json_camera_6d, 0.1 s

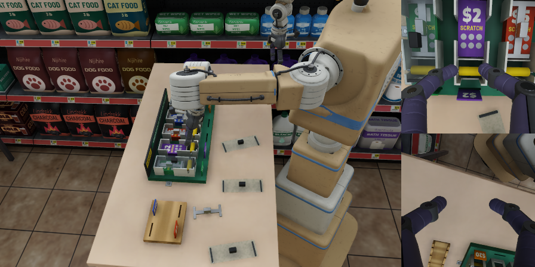R 316 -300 1466, 6 69 72, 15 71 -69, 54, tips 0 -36 146, 0 35 146. L -51 16 1285, -22 65 73, 4 -74 67, 25, tips 0 21 146, 0 -21 147. Base. Camera 1051, -6 -69 -72
{"right": {"position": [0.316, -0.300, 1.466], "rotation": [0.987, -0.148, 0.058, 0.147, 0.707, -0.692], "gripper": 0.054, "thumb": [0.000, -0.036, 0.146], "index": [0.000, 0.035, 0.146]}, "left": {"position": [-0.051, 0.016, 1.285], "rotation": [-0.975, -0.180, -0.132, 0.045, -0.738, 0.673], "gripper": 0.025, "thumb": [0.000, 0.021, 0.146], "index": [0.000, -0.021, 0.147]}, "base": [0.000, 0.000, 0.000]}

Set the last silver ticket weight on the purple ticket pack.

{"right": {"position": [0.316, -0.300, 1.466], "rotation": [0.987, -0.149, 0.057, 0.147, 0.708, -0.691], "gripper": 0.054, "thumb": [0.000, -0.035, 0.146], "index": [0.000, 0.036, 0.146]}, "left": {"position": [-0.037, 0.067, 1.236], "rotation": [-0.992, -0.091, -0.086, 0.009, -0.735, 0.678], "gripper": 0.026, "thumb": [0.000, 0.022, 0.146], "index": [0.000, -0.022, 0.147]}, "base": [0.000, 0.000, 0.000]}
